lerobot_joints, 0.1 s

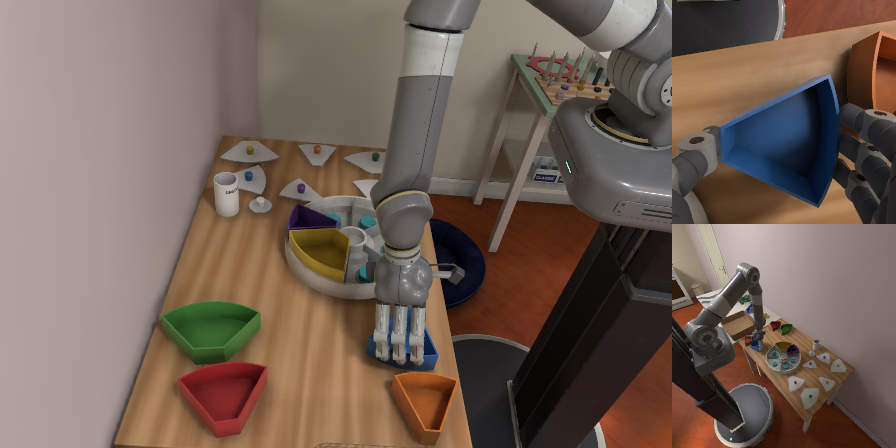R joints -14 57 12 120 -5 14 -64, 373 209 51, -20 11 -97, 12 99 9, 104, tips 0 -67 176, 30 58 178, 0 61 178, -30 57 178. Torso joints 917. Camera 493 829 812, 4 -76 -65, -99 -13 9
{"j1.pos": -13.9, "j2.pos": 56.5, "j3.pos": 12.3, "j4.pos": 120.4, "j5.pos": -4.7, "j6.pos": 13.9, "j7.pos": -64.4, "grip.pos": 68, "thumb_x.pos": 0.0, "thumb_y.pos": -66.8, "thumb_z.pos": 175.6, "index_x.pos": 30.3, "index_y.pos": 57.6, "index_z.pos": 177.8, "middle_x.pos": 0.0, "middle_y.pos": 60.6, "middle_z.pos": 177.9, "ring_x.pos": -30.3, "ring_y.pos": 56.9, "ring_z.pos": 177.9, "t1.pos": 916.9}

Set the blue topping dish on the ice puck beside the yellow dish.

{"j1.pos": -13.8, "j2.pos": 56.0, "j3.pos": 12.4, "j4.pos": 120.7, "j5.pos": -4.7, "j6.pos": 14.2, "j7.pos": -64.4, "grip.pos": 58, "thumb_x.pos": 0.0, "thumb_y.pos": -54.7, "thumb_z.pos": 176.3, "index_x.pos": 30.3, "index_y.pos": 50.2, "index_z.pos": 177.8, "middle_x.pos": 0.0, "middle_y.pos": 54.1, "middle_z.pos": 178.1, "ring_x.pos": -30.3, "ring_y.pos": 50.5, "ring_z.pos": 177.9, "t1.pos": 916.9}
